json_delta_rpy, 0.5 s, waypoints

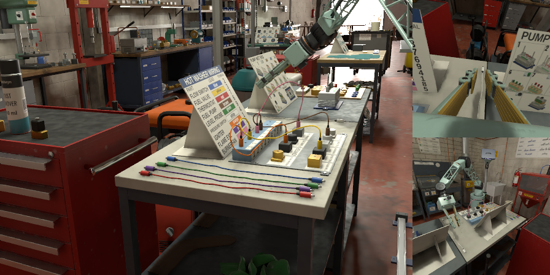R 765 -816 1025, 77 0 -64, -1 -100 -1, 26. Base. Camera 231 980 1315, 40 -87 -28, -91 -41 -3

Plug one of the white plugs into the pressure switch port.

{"arm": {"position": {"x": 112.8, "y": -11.8, "z": -120.5}, "rotation": {"roll": -0.7, "pitch": -1.9, "yaw": -0.9}}, "base": {"forward": 0.0, "left": -0.2, "turn_left": 0.0}}
